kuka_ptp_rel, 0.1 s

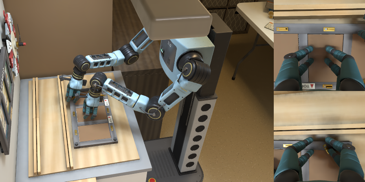R joints 33 5 -27 78 14 -88 117, 581 -109 49, 31 7 -95, -1 -100 -8, 29, tips 19 -23 131, 19 23 131, -19 33 132, -19 -23 131. L joints 25 -8 -31 85 -1 -97 120, 509 24 44, 25 -1 -97, -3 -100 0, 30, tips 19 23 131, 19 -23 131, -19 -23 131, -19 22 131. Torso joints 709. Base. Camera 627 1214 1233, -22 -72 -65, -97 24 6

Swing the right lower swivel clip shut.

R: PTP_REL {A1 -0.01, A2 -0.46, A3 -0.26, A4 -0.25, A5 -0.36, A6 0.12, A7 0.32}
R: GRIP(29.8)
R: SET_middle({middle_x 0.0, middle_y -1.9, middle_z 0.2})
L: SET_ring({ring_x 0.0, ring_y -0.2, ring_z -1.0})
